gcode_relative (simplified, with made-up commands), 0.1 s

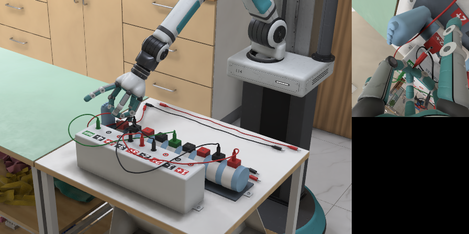R 731 -185 133, 58 -23 -78, 30 95 -6, 0, tips 0 -7 135, 104 -34 137, 6 5 135, -6 6 135, -99 -32 139. Base. Camera 1972 957 1006, -72 -52 -46, -59 81 1

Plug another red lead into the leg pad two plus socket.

G91 G1 X1.8 Y1.1 Z-2.0 A0.0 B0.1 C0.5 S0.0
